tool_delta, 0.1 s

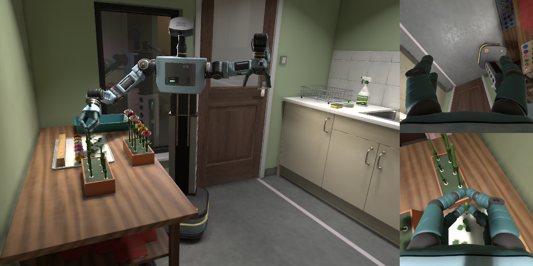R -530 382 1274, 6 65 -76, -100 0 -8, 0, tips 19 -8 131, 19 6 131, -19 10 132, -19 -10 132. L 306 160 1454, 0 100 0, -100 0 8, 112, tips 19 66 131, 19 -66 131, -19 -66 131, -19 66 131. Base. Camera 578, 1 29 96, 100 -3 0

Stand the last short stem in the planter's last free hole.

R521458540516501486500t500502500i500497499m500494498r500505498 L500500500500500500500 B500500500
